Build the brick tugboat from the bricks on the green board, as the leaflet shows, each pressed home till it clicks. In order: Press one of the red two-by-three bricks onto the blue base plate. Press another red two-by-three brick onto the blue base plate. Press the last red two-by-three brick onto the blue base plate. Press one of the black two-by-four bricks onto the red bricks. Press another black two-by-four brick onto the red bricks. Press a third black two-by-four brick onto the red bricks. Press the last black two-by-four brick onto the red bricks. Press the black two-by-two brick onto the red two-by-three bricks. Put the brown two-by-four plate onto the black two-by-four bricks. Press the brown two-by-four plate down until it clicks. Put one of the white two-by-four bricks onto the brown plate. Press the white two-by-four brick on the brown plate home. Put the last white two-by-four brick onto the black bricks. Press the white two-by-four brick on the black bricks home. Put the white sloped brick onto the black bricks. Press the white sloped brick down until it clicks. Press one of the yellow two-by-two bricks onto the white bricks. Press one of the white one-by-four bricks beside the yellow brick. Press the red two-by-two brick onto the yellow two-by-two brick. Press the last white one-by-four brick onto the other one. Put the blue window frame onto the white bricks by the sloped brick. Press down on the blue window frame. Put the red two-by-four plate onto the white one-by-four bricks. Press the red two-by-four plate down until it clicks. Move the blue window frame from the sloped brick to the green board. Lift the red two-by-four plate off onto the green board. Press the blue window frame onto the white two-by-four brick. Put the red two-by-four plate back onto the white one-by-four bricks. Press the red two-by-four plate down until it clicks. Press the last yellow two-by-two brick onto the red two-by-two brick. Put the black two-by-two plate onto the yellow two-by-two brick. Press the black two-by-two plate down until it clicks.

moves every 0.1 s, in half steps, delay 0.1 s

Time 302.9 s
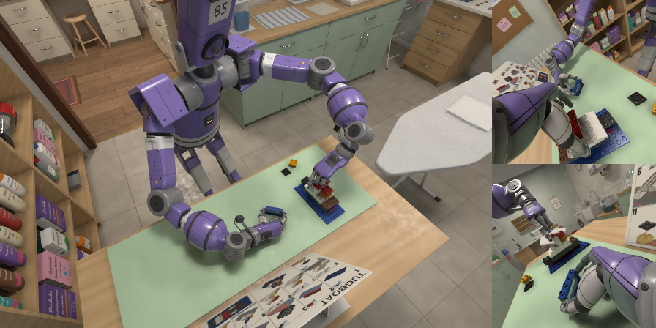C552 R520709353518547586598500479040t516509625i515584626m507544563r490543555e425683353 L563688374500600500584500554054t515500625i515406626m506456574r490460566e567628454

Rt500499500i500501500 Lt500496500i501503500
Rt500498500i500502500 Lt500496500i500503500
Rt499492500i500508500m500499504r500498504 Lt500496500i500503500
Rt499488500i500513500m500499506r500499505 Lt500496500i500504500
Rt499489500i500510500m500500506r500499506 Lt500496500
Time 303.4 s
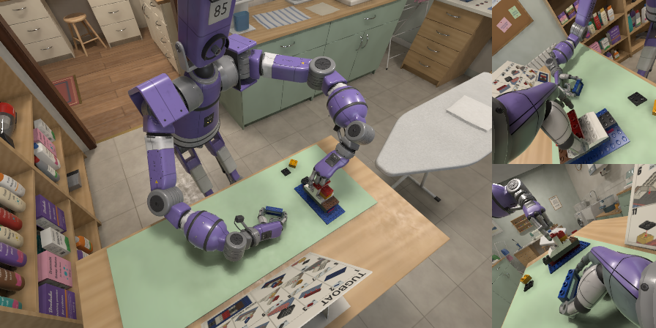C552 R520710353518547586598500479049t516503625i515591626m507544565r490542558e425683353 L563688374500600500584500554046t515494625i515411626m506456574r490460566e567628454

Ri500504499m500500506r500499506 Lt500497500i500504500
Rt500499500m500500505r500499505 Lt500497500i500504500
Rm500500504 Lt500502500i500504500
Lt500502500i500499500
